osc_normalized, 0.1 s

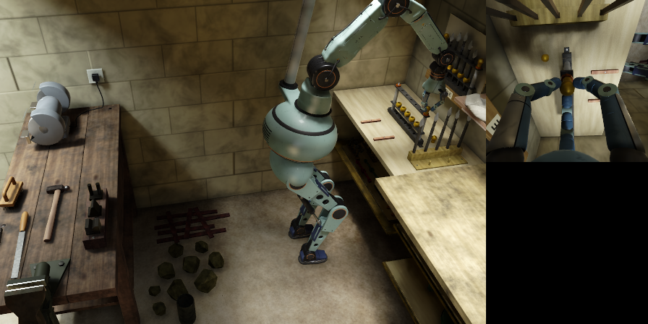R 461 -66 896, 0 0 -100, -84 55 0, 23, tips 0 -19 147, 17 10 147, -17 9 147. Base. Camera -709 -1612 1963, 16 77 -62, 98 -20 0

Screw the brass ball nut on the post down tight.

[0.000, 0.000, 0.000, -0.004, 0.000, -0.059, 0.93, 0.000, 0.000, 0.000, -0.007, 0.000, -0.004, 0.000, 0.000, 0.000, 0.000, 0.000, 0.000]
